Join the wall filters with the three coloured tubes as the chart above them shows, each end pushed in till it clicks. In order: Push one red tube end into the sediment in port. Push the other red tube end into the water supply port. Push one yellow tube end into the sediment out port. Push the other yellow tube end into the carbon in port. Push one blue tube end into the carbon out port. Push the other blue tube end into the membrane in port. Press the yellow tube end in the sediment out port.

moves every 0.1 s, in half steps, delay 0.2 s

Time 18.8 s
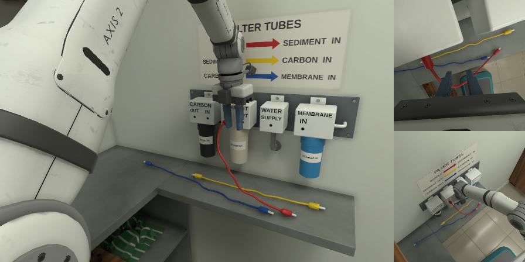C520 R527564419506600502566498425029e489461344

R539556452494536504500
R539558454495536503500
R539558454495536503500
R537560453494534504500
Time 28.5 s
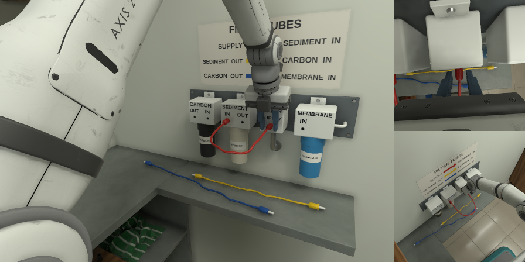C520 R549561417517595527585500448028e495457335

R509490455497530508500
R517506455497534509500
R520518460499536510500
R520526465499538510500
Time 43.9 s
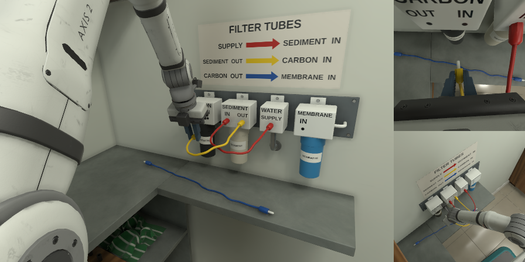C520 R496570434517592535590500456014e472457344

R525476532
R520492528
R511498516
hold
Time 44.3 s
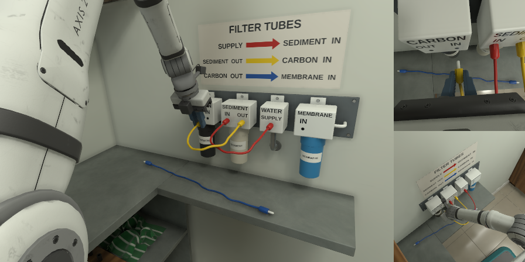C520 R501564440522590538586500450014e472457344

hold
R500500500500502500500
R500500500
hold
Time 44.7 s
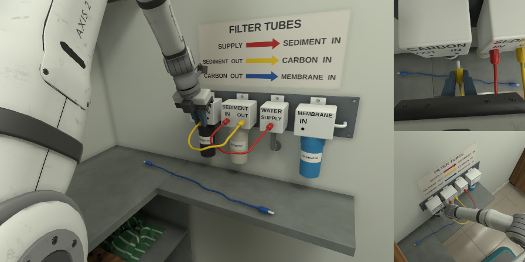C520 R501564441522590538586500449014e472457345

hold
hold
R502498507500498500504
R504498512
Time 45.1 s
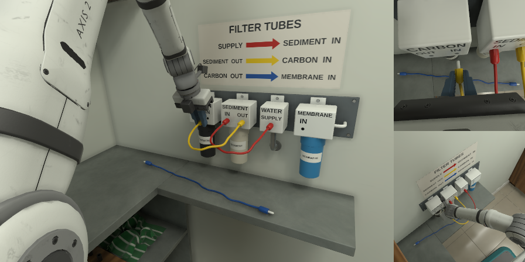C520 R501564441522590538586500449014e472457345

R506498513
R507500511
R508500513
R508498515
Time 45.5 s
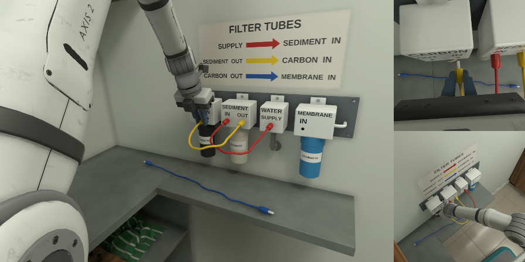C520 R502564443522590538586500450015e473459346

R509498516503500499500
R511498518
R513498523
R516498529505500497500
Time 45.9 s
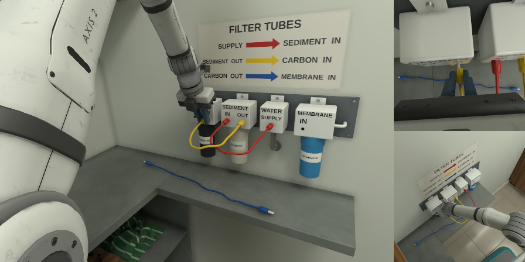C520 R503564446522590538586500450015e474461348

R516498529
R518498534
R519498536508500496500
hold
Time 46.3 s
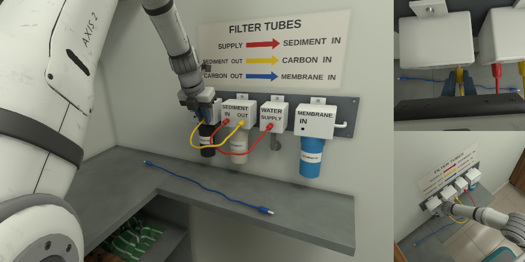C520 R504564447522590537586499449015e474462350

R513498523
R506498513505498497500
R501498504503498499500
R497498497502500501500
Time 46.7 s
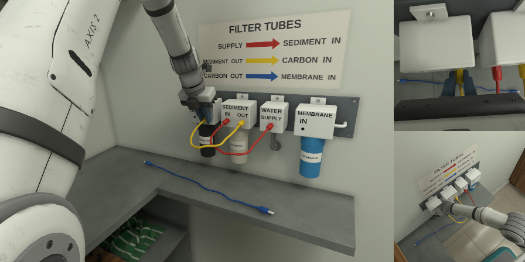C520 R505564448523590538586499449015e474462349

hold
R497498497499500502500
hold
hold
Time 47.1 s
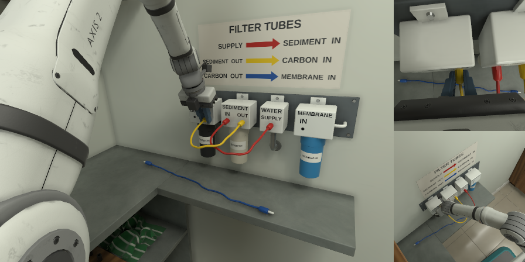C520 R505564448523590538586500449015e474461349

R497498497500500500514
hold
hold
hold
hold
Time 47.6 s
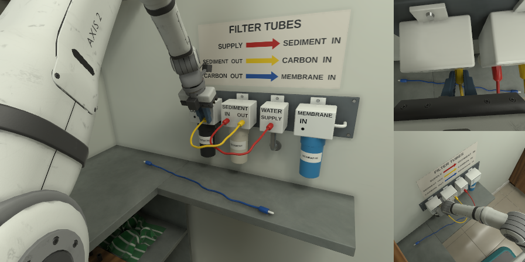C520 R505564448522590538586500449021e474461349

hold
hold
hold
R491486489500498500500
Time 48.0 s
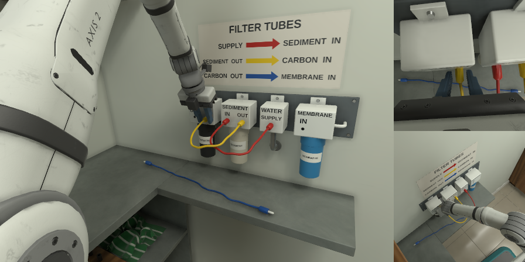C520 R505563448522590538586500449029e474461349

R481472477500496500500
R467466474498490499500
R458474480496482501500
R453490497496472501500
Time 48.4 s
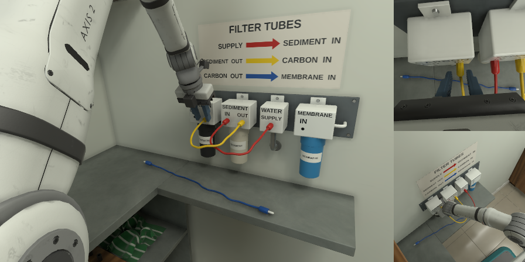C520 R501559444521590539588500452029e472457344

R449506508496466501500
R446520516496464501500
R446530522494464500500
R449536527494464500500
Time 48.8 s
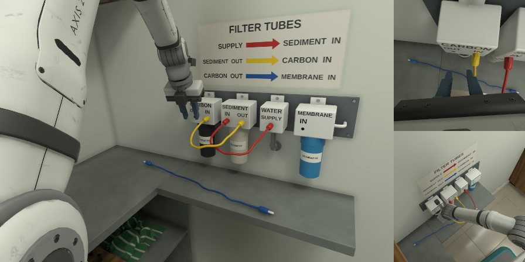C520 R490559445512591539597499474029e470457344

R448540529494464500500
R450544529496464501500
R452546530496464501500
R453546533496464501500
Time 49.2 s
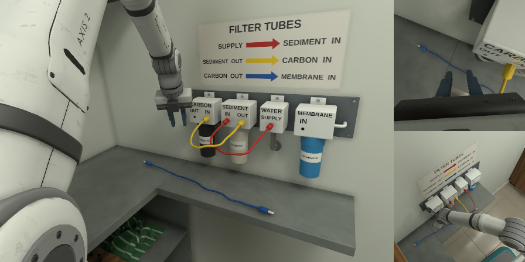C520 R479568451502593537600498500029e468463351

R455546533494462498500
R457548534494462498500
R457548534496464499500
R456550536496464499500
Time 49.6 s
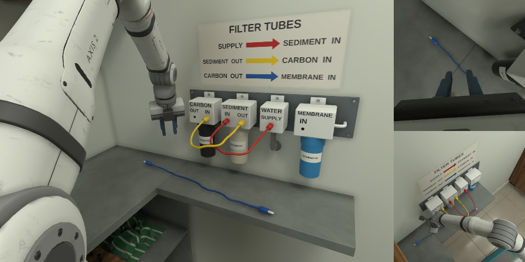C520 R469578458494594532596497528029e466473361

R458550536496464499500
R460552537496464499500
R458552536497464497500
R458554536497464497500
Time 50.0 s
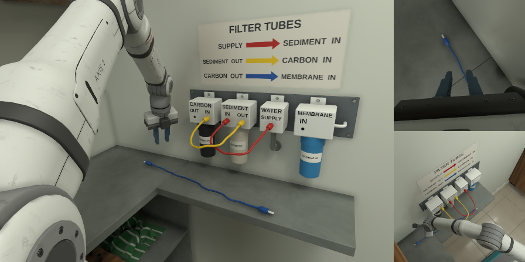C520 R460589465487595527585497552029e464486369

R457556538497464497500
R457558540497466497500
R457558538497468497500
R467550529499478497500
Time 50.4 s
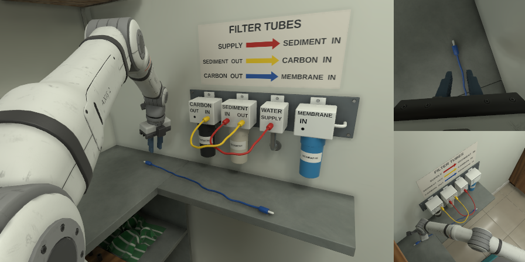C520 R451601474483597520568497573029e460505377

R477538519501488498500
R486518510
hold
hold
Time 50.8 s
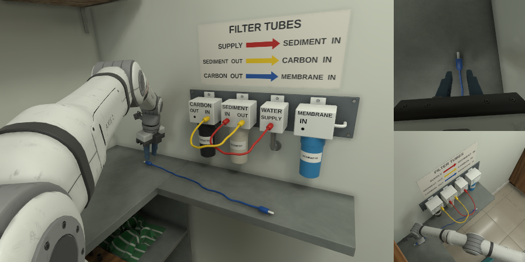C520 R445609478483597517560497580029e457520381

hold
hold
R494520506
R489540513
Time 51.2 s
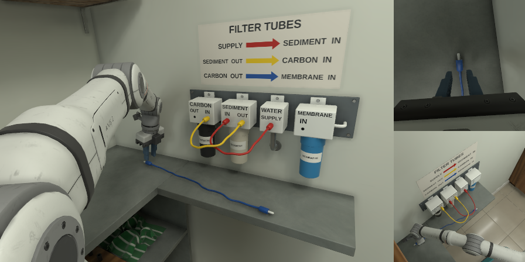C520 R445609478483597517560496580029e457520381

R489546515
R492534510
R495518503
R497506501
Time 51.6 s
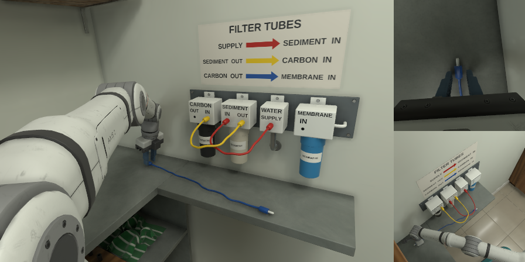C520 R443617481483597517560497580029e456533382

hold
R500500500500500500471
hold
hold
